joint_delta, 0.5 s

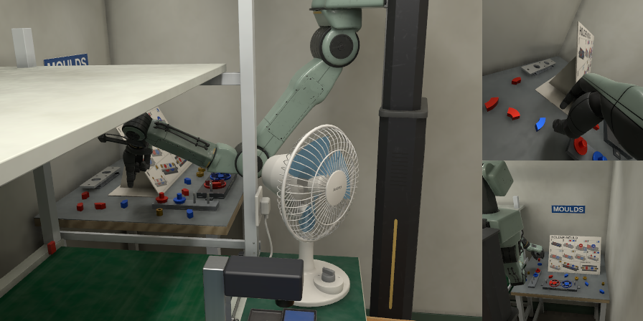R joints -28 33 85 -47 -106 81, 694 152 893, 21 -5 -98, 36 -92 12, 15, tips 19 32 148, 20 81 150, 8 52 89, -13 48 79. Torso joints 581. Base. Camera -149 1437 1371, 33 -90 -27, -94 -33 -3

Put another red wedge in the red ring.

R501627223546604634501t500500500i500500500m500500500r500500499
